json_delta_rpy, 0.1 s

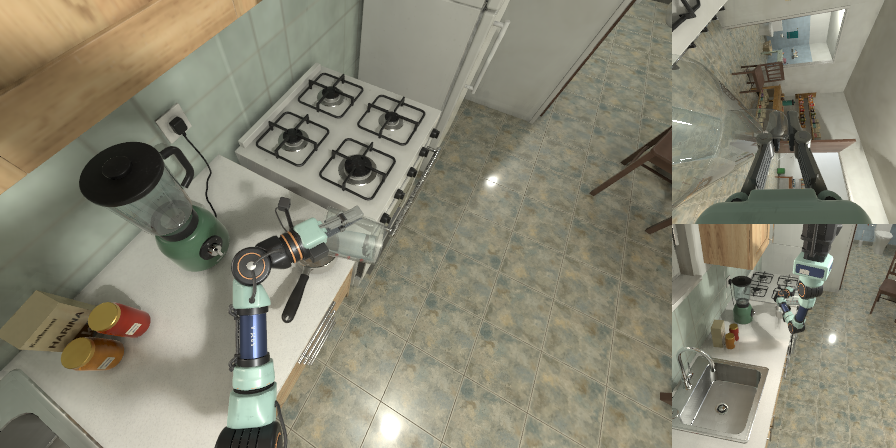R 496 202 1171, 95 -31 -8, 5 -10 99, 9. Base. Camera 248 41 1701, 35 30 -89, 65 -76 0

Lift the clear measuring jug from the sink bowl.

{"arm": {"position": {"x": -3.0, "y": 5.5, "z": 1.6}, "rotation": {"roll": -1.7, "pitch": -0.9, "yaw": 0.2}, "grip": 0.00}}
